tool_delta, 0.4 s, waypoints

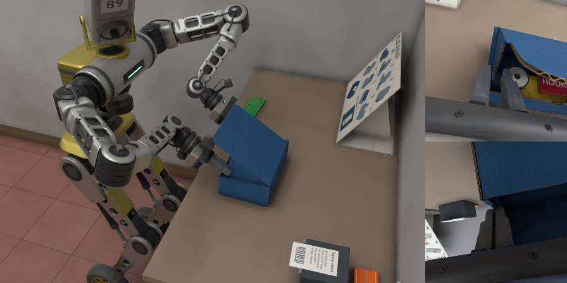R 38 884 964, 80 52 -31, 35 2 94, 2. L 106 875 1174, 80 52 -31, -38 2 -93, 16. Base. Camera 985, 0 63 78, 100 1 0

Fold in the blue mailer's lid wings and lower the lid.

R500500500500500501498 L539465475489487557500 B500500500
